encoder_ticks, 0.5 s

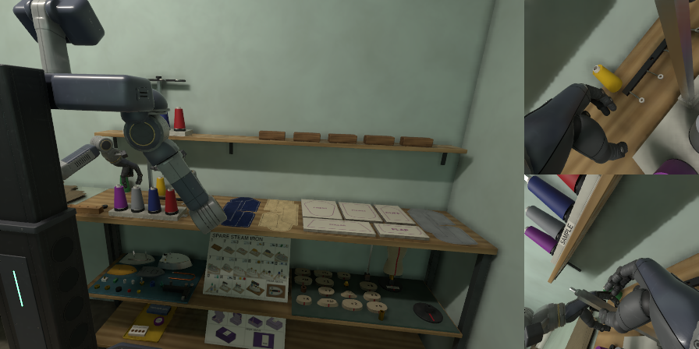R joints 75 32 -103 100 114 -21 9, 474 -4 214, 2 100 0, 100 -2 -2, 29, tips 15 25 124, 23 69 126, 7 69 126, -10 40 66, -22 39 59. L joints 42 31 -57 103 25 -81 6, 510 148 113, 0 0 -100, -95 32 0, 53, tips 15 -13 124, 23 -80 125, 7 -80 126, -10 -40 66, -21 -39 59. Torso joints 606. Base. Camera -632 -634 522, 96 13 -27, 14 -99 3
2900,2415,879,3191,3341,1813,2149,29,15,25,124,23,69,126,7,69,126,-10,40,66,-22,39,59,2522,2401,1405,3222,2335,1125,2116,53,15,-13,124,23,-80,125,7,-80,126,-10,-40,66,-21,-39,59,606,0,0,2048

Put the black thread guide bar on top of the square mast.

2901,2415,879,3191,3341,1813,2149,72,15,-12,123,16,105,124,6,44,77,-10,40,66,-21,39,60,2522,2400,1405,3222,2335,1126,2116,52,15,-13,124,23,-81,125,7,-80,125,-10,-40,66,-22,-39,59,606,0,0,2048
